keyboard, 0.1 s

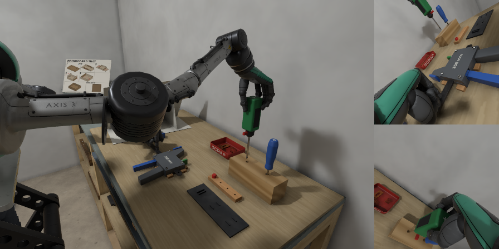R 206 222 654, 5 100 -5, 86 -2 51, 36, tips 16 21 124, 21 71 126, 4 72 125, -14 64 121, -27 66 109. L -131 467 818, 27 96 -2, -96 27 10, 0, tips 21 -44 80, 17 -50 125, 7 -43 74, -10 -40 66, -23 -38 59. Base. Camera 508, 0 40 92, 100 0 0

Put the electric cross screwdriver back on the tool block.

R> x15 L> index 0 -2 0
